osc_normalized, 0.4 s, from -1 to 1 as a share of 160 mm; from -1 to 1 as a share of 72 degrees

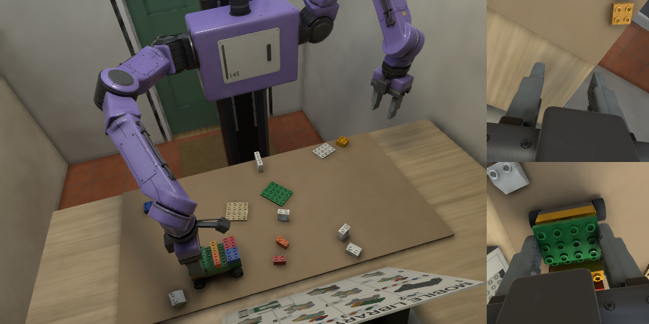R 632 -313 82, 0 0 -100, -100 3 0, 63. L 396 328 176, 0 0 -100, -95 -30 0, 48. Base. Camera 1011 -232 754, -69 13 -71, 28 96 -10

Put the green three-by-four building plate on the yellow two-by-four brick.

[-0.010, -0.002, -0.040, 0.000, 0.000, 0.000, -0.12, 0.000, 0.000, 0.000, 0.000, 0.000, 0.000, -0.03, 0.000, 0.000, 0.000]
